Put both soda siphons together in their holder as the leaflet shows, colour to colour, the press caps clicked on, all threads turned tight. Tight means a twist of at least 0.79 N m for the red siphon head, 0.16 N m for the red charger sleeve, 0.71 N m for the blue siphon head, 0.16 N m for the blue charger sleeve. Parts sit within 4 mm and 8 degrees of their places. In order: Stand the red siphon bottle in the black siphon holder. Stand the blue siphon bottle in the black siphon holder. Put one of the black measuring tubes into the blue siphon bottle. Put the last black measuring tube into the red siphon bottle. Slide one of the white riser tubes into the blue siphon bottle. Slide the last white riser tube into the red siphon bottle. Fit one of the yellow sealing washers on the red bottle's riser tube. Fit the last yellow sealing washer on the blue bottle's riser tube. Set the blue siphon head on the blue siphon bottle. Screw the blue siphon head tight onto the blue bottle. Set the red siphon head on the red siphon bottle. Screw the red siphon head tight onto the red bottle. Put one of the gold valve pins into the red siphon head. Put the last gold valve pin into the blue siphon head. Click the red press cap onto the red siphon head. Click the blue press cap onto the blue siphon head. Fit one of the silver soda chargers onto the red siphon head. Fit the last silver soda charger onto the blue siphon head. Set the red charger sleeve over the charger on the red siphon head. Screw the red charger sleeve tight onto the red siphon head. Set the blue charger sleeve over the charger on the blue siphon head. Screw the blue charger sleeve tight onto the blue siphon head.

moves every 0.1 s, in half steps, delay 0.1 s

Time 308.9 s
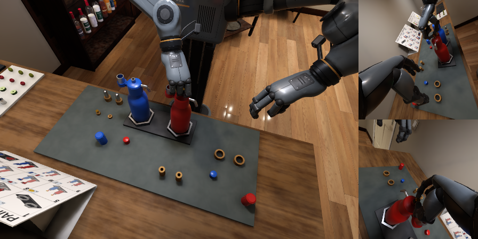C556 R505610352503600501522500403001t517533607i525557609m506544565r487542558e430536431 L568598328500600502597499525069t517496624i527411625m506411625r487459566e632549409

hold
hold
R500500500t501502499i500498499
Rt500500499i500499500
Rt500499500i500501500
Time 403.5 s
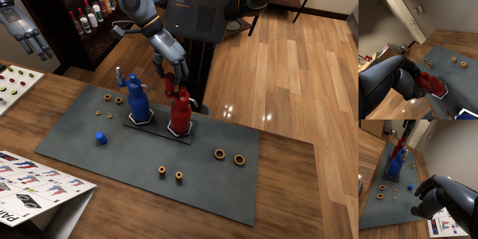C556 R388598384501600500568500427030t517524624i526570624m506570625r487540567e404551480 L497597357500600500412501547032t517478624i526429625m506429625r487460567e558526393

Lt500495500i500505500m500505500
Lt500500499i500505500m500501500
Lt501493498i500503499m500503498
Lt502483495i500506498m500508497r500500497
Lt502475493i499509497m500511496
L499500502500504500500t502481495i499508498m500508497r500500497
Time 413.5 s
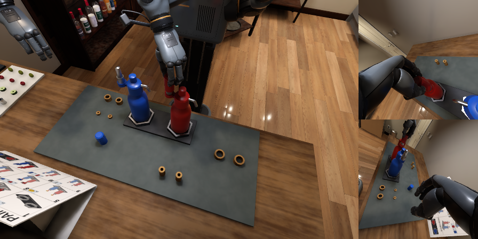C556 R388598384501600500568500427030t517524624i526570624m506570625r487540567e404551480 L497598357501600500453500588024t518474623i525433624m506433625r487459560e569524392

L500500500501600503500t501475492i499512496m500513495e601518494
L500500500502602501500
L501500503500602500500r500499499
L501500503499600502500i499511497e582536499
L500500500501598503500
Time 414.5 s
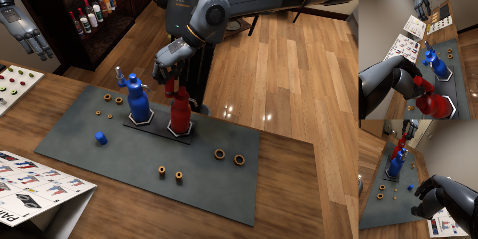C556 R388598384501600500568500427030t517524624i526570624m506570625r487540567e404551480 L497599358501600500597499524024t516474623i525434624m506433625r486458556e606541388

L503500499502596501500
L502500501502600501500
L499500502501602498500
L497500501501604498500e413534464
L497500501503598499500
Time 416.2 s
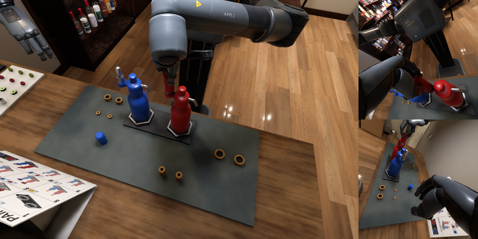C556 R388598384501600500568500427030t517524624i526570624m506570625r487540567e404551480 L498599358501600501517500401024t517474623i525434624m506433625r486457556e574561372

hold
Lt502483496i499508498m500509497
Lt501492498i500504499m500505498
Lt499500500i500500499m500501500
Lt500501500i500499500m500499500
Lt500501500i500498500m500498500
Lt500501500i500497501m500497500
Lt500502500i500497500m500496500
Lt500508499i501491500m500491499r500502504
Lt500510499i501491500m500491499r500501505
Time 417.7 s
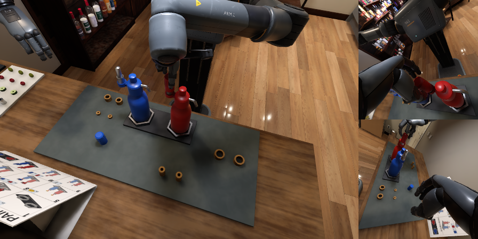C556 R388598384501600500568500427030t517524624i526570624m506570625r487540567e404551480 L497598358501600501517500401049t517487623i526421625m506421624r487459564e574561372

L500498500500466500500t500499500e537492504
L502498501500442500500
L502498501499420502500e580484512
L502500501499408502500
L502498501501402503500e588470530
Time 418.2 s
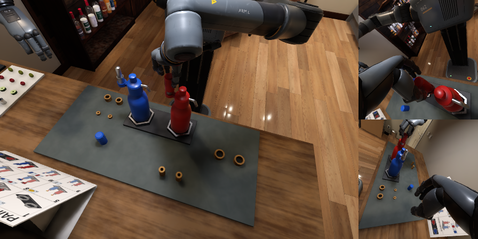C556 R388598384501600500568500427030t517524624i526570624m506570625r487540567e404551480 L497599358502600500562499422048t517485623i526421625m506421624r487460566e590558374

L499500502501400503500
L499498502499400502500
L499498502499406502500e552452542
L497498501501410503500
L497498501499412502500e517446536
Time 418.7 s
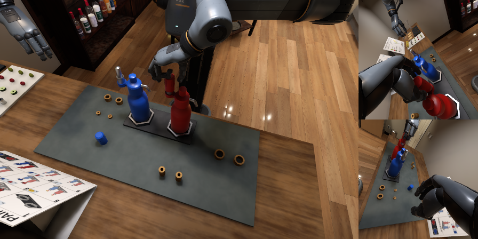C556 R388598384501600500568500427030t517524624i526570624m506570625r487540567e404551480 L497599358502600501600499493048t517485623i526421625m506421624r487460566e604549382

L497500501499414502500
L497498501499414502500
L500500500500408500500
L499500497498404499500e453464502
L497500496498402499500
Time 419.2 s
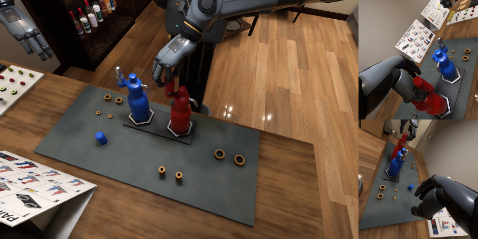C556 R388598384501600500568500427030t517524624i526570624m506570625r487540567e404551480 L497598358500600502572499569048t517485623i526421625m506421624r487460566e604538388

L498498499498400499500
L498498499498400499500e410462501
L499498497498400499500
L501498498497400496500
L500500500499402497500e400476516
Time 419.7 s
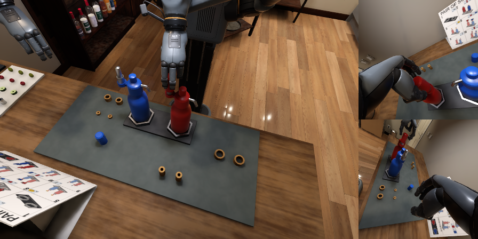C556 R388598384501600500568500427030t517524624i526570624m506570625r487540567e404551480 L497598357499600501478499598048t517485623i526421625m506421624r487460566e578529388

L500500500499410497500
L500498500499422497500
L502498501499438497500e442498514
L502498501501452498500e453486524
L502498501500474500500
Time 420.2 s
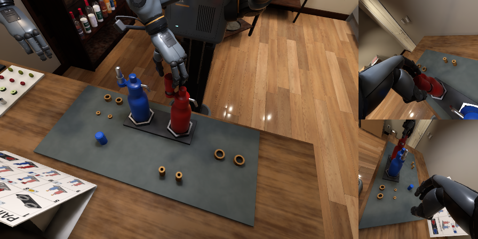C556 R388598384501600501568500426030t517524624i526570624m506570625r487540567e404551480 L497598357500600500419500559048t517485623i526421625m506421624r487460566e560526393

hold
hold
hold
hold
hold
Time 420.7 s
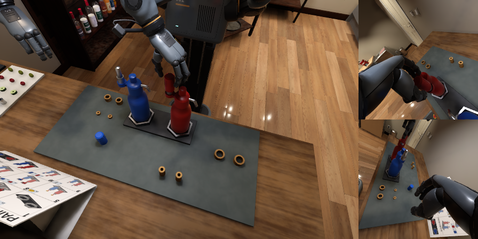C556 R388598384501600500568500427030t517524624i526570624m506570625r487540567e404551480 L497598357500600500415500553048t517485623i526421625m506421624r487460566e559525393

L500500500
hold
L501500498
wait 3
Lt500495500i500505500m500504500
hold
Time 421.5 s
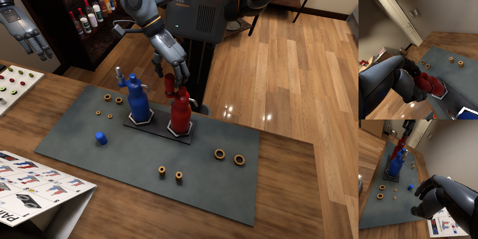C556 R388598384501600500568500427030t517524624i526570624m506570625r487540567e404551480 L497598357500600500415500553048t517485623i526421625m506421624r487460566e559525393

Li500505500m500504500
Lt500496500i500505500m500504500
Li500505500m500504500
Lt500497500i500505500m500504500
Lt500497500i500505500m500504500
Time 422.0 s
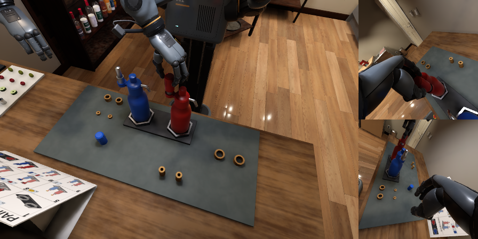C556 R388598384501600500568500427030t517524624i526570624m506570625r487540567e404551480 L497598357500600500415500553034t517479623i526430625m506428624r487460566e559525393

Lt500497500i500505500m500504500
Lt500497500i500502500m500504500
Lt500497501i500499500m500504501
Lt500500501i500502499m500499500
Lt501491498i499507498m500504498r500500499
Lt502481494i499511497m500508496r500500497
Lt502478493i499512497m500510496
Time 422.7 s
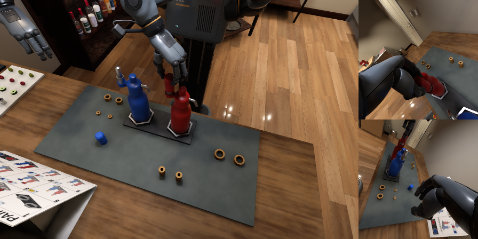C556 R388598384501600500568500427030t517524624i526570624m506570625r487540567e404551480 L497598357500600500415500553025t517475623i525434624m506432624r487460565e559525393

L499500502500510500500t502478494i499513497m500511497r500500497
L499500502500526500500r500500497
L502500501500548500500t502478493i499513496m500511496e535488503
L502500501500572500500t502476493i499514496m500512496r500500497
L499500502500588500500t502476492
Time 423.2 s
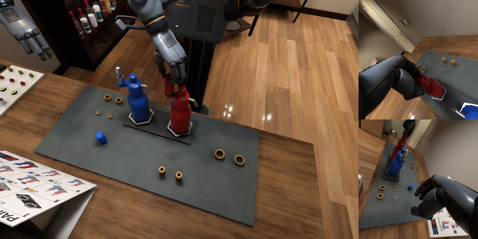C556 R388598384501600500568500427030t517524624i526570624m506570625r487540567e404551480 L497598357501600500432501573024t517475623i525435625m506433624r487459561e563524393

L499500502500596500500r500499497
L502500501502598501500e597512494
L502500501502600501500
L501502503499602502500r500499498e599532495
L501502503501602503500
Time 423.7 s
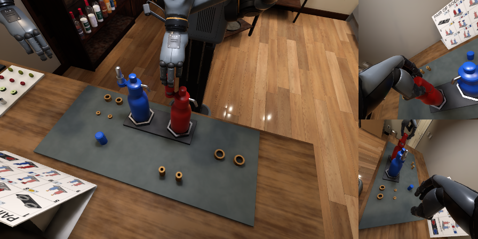C556 R388598384501600500568500427030t517524624i526570624m506570625r487540567e404551480 L496598357500600499526500597024t517475623i525435625m506433624r487458557e591528391

L502502501502598501500
L502502501502594501500e557534499
L500500500502592501500
L500500500502588501500e525544484
L500500500502586501500e515568465
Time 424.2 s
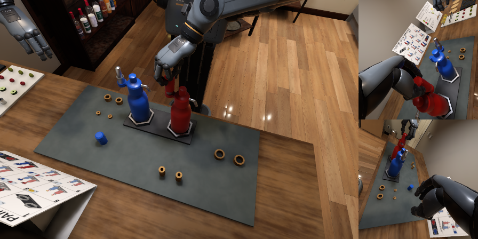C556 R388598384501600500568500427030t517524624i526570624m506570625r487540567e404551480 L497599358501600500591499541024t517475623i525435625m506433624r486458556e605538389

L501500498500590500500e501582453
L504500497500594500500
L503500499503598499500
L500502500503600499500
L498502499501602498500
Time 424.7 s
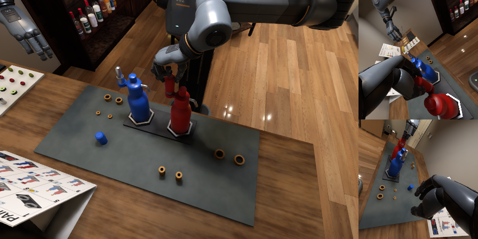C556 R388598384500600500568500427030t517524624i526570624m506570625r487540567e404551480 L497599358500600500593500464024t517475623i525435625m506433624r486458556e602553380

L500500500501602498500e411530467
L500500500501594498500
L500500500501584498500
L500500500499570497500e428502495
L500500500499554497500e444488502
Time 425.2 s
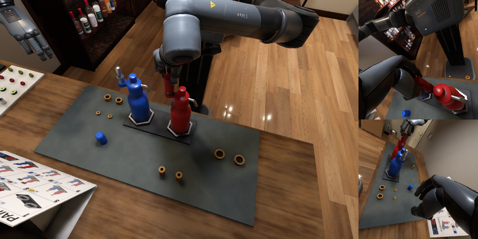C556 R388598384501600500568500427030t517524624i526570624m506570625r487540567e404551480 L498599358500600501528501404024t517475623i525435625m506433624r486458556e577562372

L500500500499532497500
hold
hold
hold
hold
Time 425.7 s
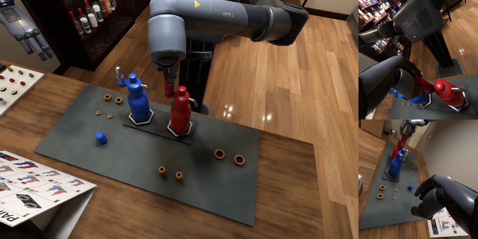C556 R388598384501600500568500427030t517524624i526570624m506570625r487540567e404551480 L498599358501600501514501401024t517475623i525435625m506433625r486458556e573561372

hold
Lt501485496i499508498m500507497
Lt500497500i500501500m500501500
Lt500501500i500499500m500499500
Lt500501500i500499500m500499500
Lt500501500i500498500m500498500
Lt500502500i500498500m500497500
Lt500507500i501491500m500493500r500501503
Lt500511500i501489500m500490500r500502506
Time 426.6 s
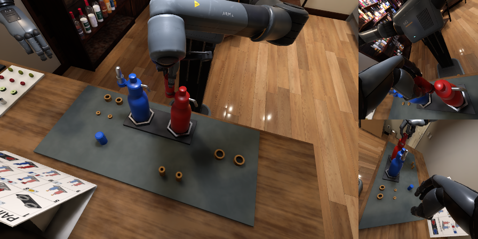C556 R388598384501600500568500427030t517524624i526570624m506570625r487540567e404551480 L498599357501600501514501401031t517478624i525431625m506430625r486458556e573561372

Lt500507500r500502506
Lr500501506
Lt500499500r500500505
hold
L500500500500492500500
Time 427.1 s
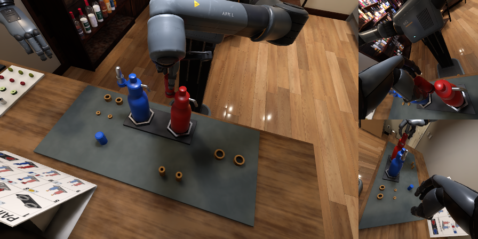C556 R388598384501600500568500427030t517524624i526570624m506570625r487540567e404551480 L498599358501600501514501401049t517486624i526421625m506421625r487460565e573561372

L501500503500472500500r500500501
L501500503500448500500
L502500501500426500500e572486510
L503500499500412500500
L502498501499404502500e590472527
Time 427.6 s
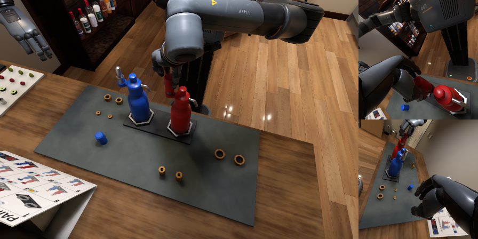C556 R388598384501600501568500427030t517524624i526570624m506570625r487540567e404551480 L497599358502600500556499417048t517485624i526421625m506421625r487460567e583559373

L499500502499400502500
L499498502501400503500
L499498502501402503500e561454543
L499500502499408502500
L497500501499412502500e524444540
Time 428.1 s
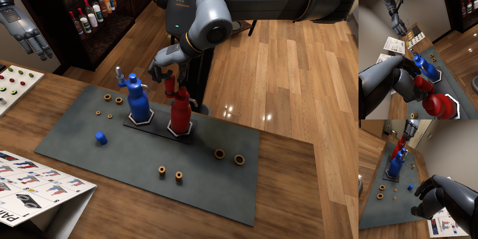C556 R388598384501600500568500427030t517524624i526570624m506570625r487540567e404551480 L497599358501600501600499494048t517485624i526421625m506421625r487460567e603550381

L497500501499414502500
L497498501499414502500
L498500499499410502500
L498500499498404499500e463464505
L498500499498400499500
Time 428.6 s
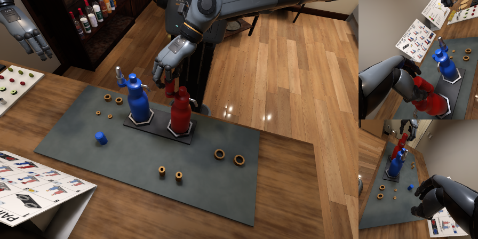C556 R388598384501600500568500427030t517524624i526570624m506570625r487540567e404551480 L497599358500600501571499570048t517485624i526421625m506421625r487460567e605539388

L498498499498400499500e427460501
L499498497498400499500
L499498497498400499500e405466503
L499500497498400499500
L501500498499400497500e398476512
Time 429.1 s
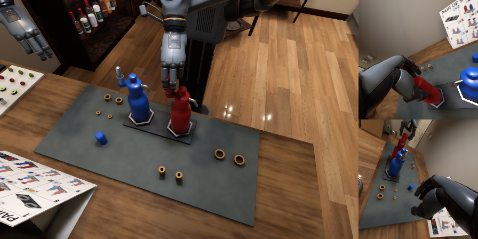C556 R388598384501600500568500427030t517524624i526570624m506570625r487540567e404551480 L497599357499600501486499599048t517485624i526421625m506421625r487460567e585529389

L502500501499406497500e404480518
L500498500499416497500
L500498500499432497500
L502500501499448497500e451502510
L503500499501468498500e467494514
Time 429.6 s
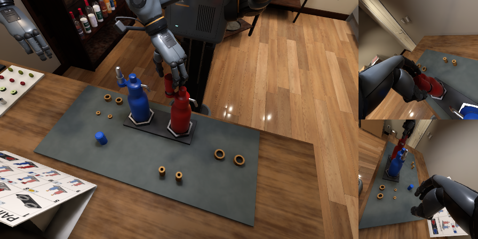C556 R388598384501600500568500426030t517524624i526570624m506570625r487540567e404551480 L497599357500600500421500562048t517485624i526421625m506421625r487460567e563526391

L502498501500488500500
hold
hold
Lt500499500i500502500m500502500
Lt500495500i499506500m500505500
Lm500505500
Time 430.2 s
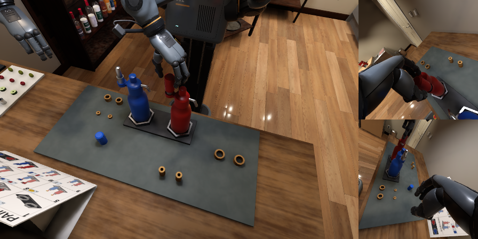C556 R388598384501600500568500427030t517524624i526570624m506570625r487540567e404551480 L497598357500600500416500554047t517485624i526422625m506422625r487460567e559525393

Lt500495500i499506500m500505500
Lt500496500i499507500m500505500
Lt500496500i499507500m500505500
Lt500496500i499507500m500505500
Lt500495500i500502500m500505500
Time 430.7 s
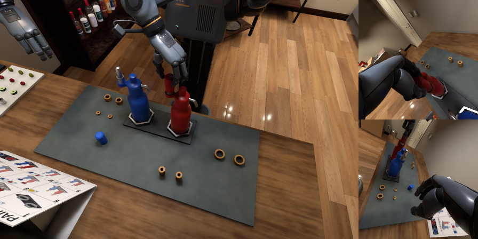C556 R388598384501600500568500427030t517524624i526570624m506570625r487540567e404551480 L497598357500600500416500554032t517479624i525431625m506429625r487460567e559525393

L500500500t500495500i500501499m500506500
Lt499500500m500503500
Lt500492498i499508498m500504498r500500499
Lt501482495i499513497m500508496r500500497
Lt503473491i499516495m500512494
L500500500500512500500m500512495r500500497
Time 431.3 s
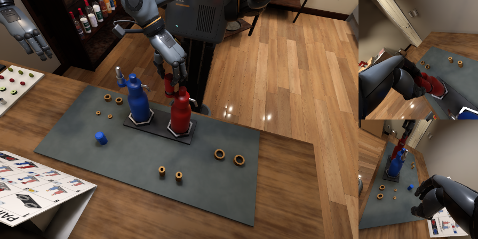C556 R388598384501600500568500427030t517524624i526570624m506570625r487540567e404551480 L497598357500600500416500554025t516475624i525435625m506434624r487460565e559525393

L499500502500530500500t503474491i499516495r500500497
L500500500500552500500t503474492i499515496r500500497
L500500500500570500500r500500497
L502500501500584500500e574496497
L499500502500592500500r500499497
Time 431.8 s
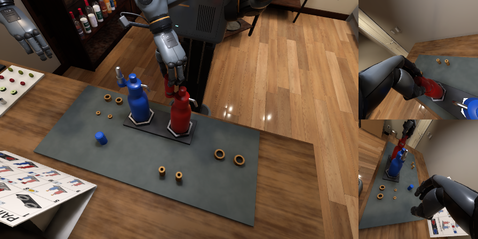C556 R388598384501600500568500427030t517524624i526570624m506570625r487540567e404551480 L497599357501600500455500589024t517475623i525435625m506434624r487460560e572524392

L499500502500596500500
L500500500502596501500e597522494
L502500501502596501500r500499498
L501500503501596503500e587534500
L502500501501596503500
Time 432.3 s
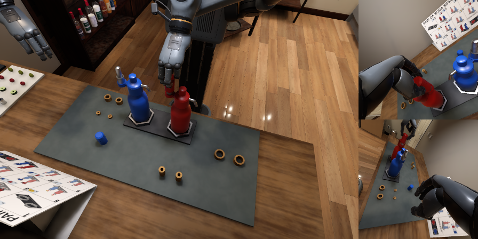C556 R388598384501600500568500427030t517524624i526570624m506570625r487540567e404551480 L497599357501600500534500594024t517475623i525435625m506434624r487458557e591529390

L502500501500596500500
L500500500500592500500
L500500500502586501500
L500500500502586501500e514556471
L500500500500590500500e501582453
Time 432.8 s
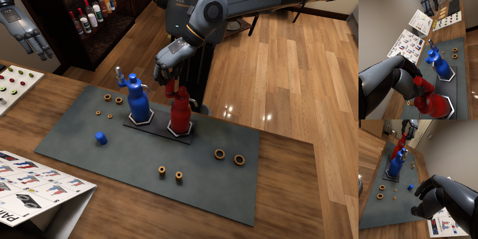C556 R388598384501600500568500427030t517524624i526570624m506570625r487540567e404551480 L497599358501600500594499535024t517475623i525435625m506434624r487458556e605538389

L501500498500592500500
L503500499503594499500
L500500500501594498500
L499500502500592500500
L499500502501582498500
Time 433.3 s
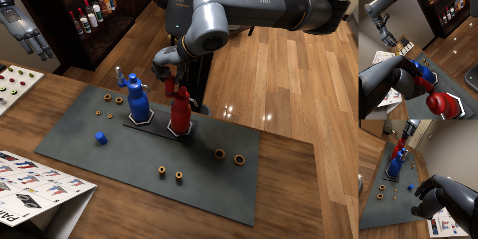C556 R388598384501600500568500427030t517524624i526570624m506570625r487540567e404551480 L497599358500600500587500451024t519475624i525435625m506435624r487458556e599556378

L500500500501568498500e436518479
L502500501501552498500
L501500503501534498500
L501500503501520498500t496475491i499517494m500509496r500499500
hold
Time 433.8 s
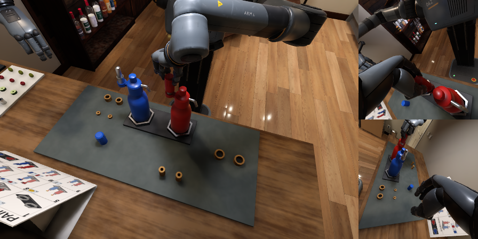C556 R388598384501600500568500426030t517524624i526570624m506570625r487540567e404551480 L497599358500600501555501416023t522474624i525434625m506436624r487458556e586561373

L501500503500504500500
Lt494474492i499516495
hold
L502500501498506499500
L502500501498516499500
L502500501500522500500t494474491
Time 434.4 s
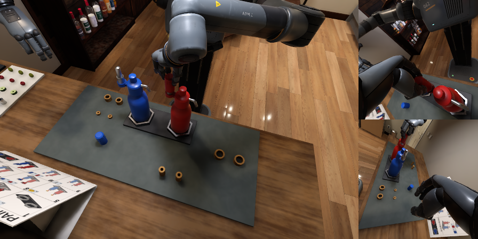C556 R388598384501600500568500427030t517524624i526570624m506570625r487540567e404551480 L497599358501600500551500414023t521475624i525434625m506436624r486457556e584561372

L502500501500522500500
L502500501500518500500
Lt492474491i499517495m500508497
hold
Lm500512496
